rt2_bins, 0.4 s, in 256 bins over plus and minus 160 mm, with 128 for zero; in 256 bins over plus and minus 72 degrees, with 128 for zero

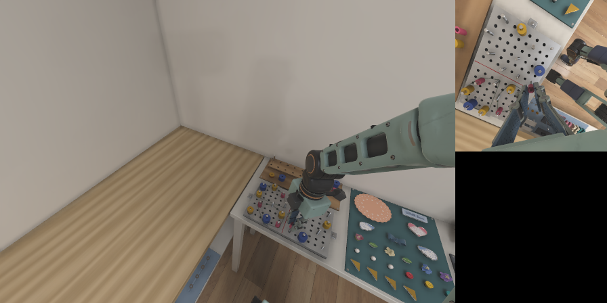R 346 176 76, 0 1 -100, -64 -77 0, 15. Base. Camera -13 185 647, 60 45 -66, 60 -80 0

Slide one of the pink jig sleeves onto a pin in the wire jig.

0 128 128 120 128 128 128 238 128 128 128
